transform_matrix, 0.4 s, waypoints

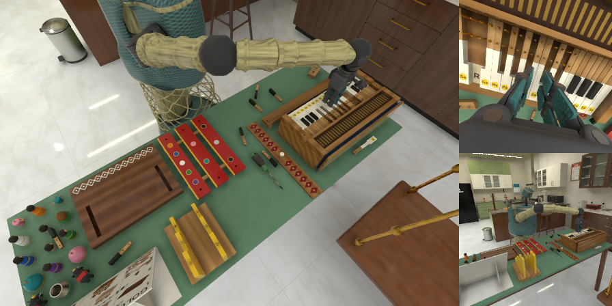R 884 15 158, 0 0 -100, -37 -93 0, 19. Base. Camera 873 -785 890, -27 41 -87, 85 53 -1
matrix: 0.928 -0.371 0.000 0.884 -0.371 -0.928 0.000 0.015 0.000 0.000 -1.000 0.158; gripper: 0.019
base: 0.000 0.000 0.000

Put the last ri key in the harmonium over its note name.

matrix: 0.928 -0.372 -0.012 0.858 -0.372 -0.928 0.003 0.007 -0.012 0.002 -1.000 0.170
base: 0.000 0.000 -0.001
